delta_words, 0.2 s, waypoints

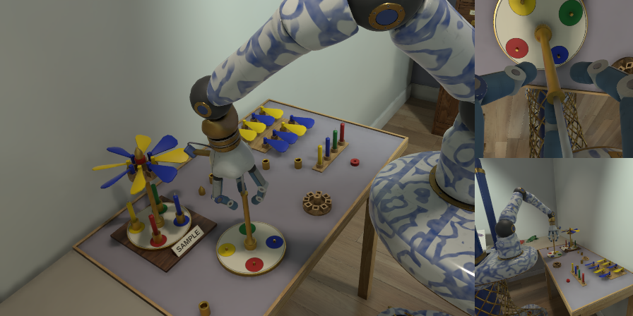R -49 600 686, 12 99 9, 80 -15 58, 35, tips 0 -26 147, 22 12 146, -22 12 146. Base. Camera 761, -6 59 81, 99 10 0

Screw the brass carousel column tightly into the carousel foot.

R down 8 near 1 tipaway 4 ccw 25 tipright 4 open 1t500500500i501501500m500500500 B500500500
